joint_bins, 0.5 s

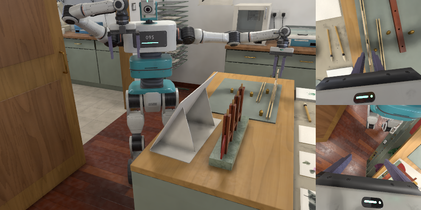R joints 131 38 -96 110 -53 97 -107, 347 -135 327, 0 0 -100, 0 100 0, 128. L joints 136 102 -107 44 -101 102 -86, 212 779 137, 22 -13 -97, -49 -87 0, 28. Torso joints 394. Base. Camera 1712 -11 663, -91 3 -42, 4 100 -3

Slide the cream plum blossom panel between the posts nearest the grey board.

128 128 128 128 128 128 128 255 140 135 104 129 133 114 126 0 128 128 128 128
